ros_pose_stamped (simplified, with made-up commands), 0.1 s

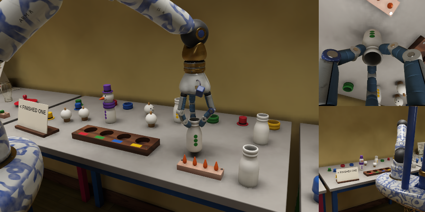R 314 -488 113, -1 -1 -100, 39 92 -1, 29, tips 0 -20 146, 19 11 146, -21 12 146. Base. Camera -381 -463 392, 94 11 -31, 10 -99 -4
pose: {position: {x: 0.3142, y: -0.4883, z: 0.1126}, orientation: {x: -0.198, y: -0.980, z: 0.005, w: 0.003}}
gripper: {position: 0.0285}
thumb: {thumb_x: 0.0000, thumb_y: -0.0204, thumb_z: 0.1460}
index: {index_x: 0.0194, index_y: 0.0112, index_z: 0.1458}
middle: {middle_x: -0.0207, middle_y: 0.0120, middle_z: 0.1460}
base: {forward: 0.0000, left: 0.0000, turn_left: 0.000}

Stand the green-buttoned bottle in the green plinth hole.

pose: {position: {x: 0.3180, y: -0.4764, z: 0.1344}, orientation: {x: -0.198, y: -0.980, z: 0.005, w: 0.003}}
gripper: {position: 0.0137}
thumb: {thumb_x: 0.0000, thumb_y: -0.0055, thumb_z: 0.1390}
index: {index_x: 0.0025, index_y: 0.0022, index_z: 0.1370}
middle: {middle_x: -0.0019, middle_y: 0.0010, middle_z: 0.1363}
